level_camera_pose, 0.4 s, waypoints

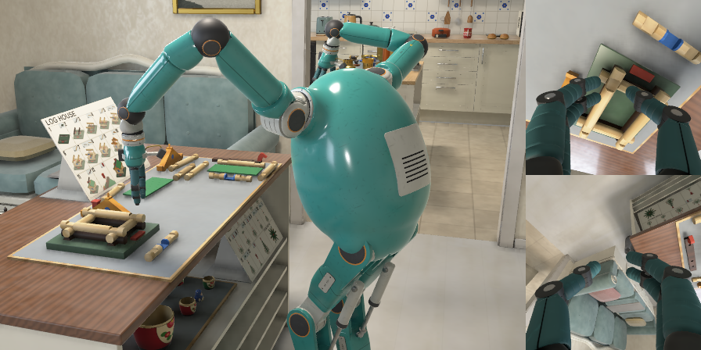R 232 384 2332, -12 95 27, -69 12 -72, 32, tips 0 -25 145, 12 24 147, -12 24 147. L -344 546 1546, 0 100 0, 13 0 -99, 31, tips 0 25 146, 12 -24 147, -12 -24 146. Base. Camera 669, 0 30 95, 100 1 0
R558596833488595527431512428032t500500500i500500500m500500500 L414637636500600500513500401031t500500500i500500500m500500500 B500500500

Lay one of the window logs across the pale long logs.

L420640622500600500558500418031t500499500
